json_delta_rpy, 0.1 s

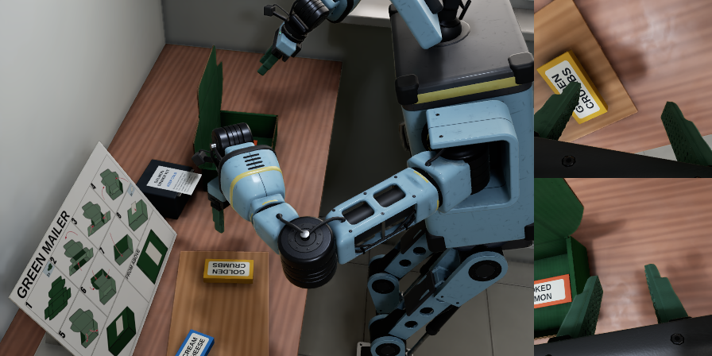R 459 -340 1016, 58 1 -81, -1 -100 -2, 44. L 471 182 953, 0 0 -100, -59 -81 0, 83. Base. Camera 314 1189 1982, 6 -74 -67, -100 -10 2

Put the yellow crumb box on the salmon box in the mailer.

{"left": {"position": {"x": 0.6, "y": 10.3, "z": -1.3}, "rotation": {"roll": 0.0, "pitch": -0.1, "yaw": 4.9}}}
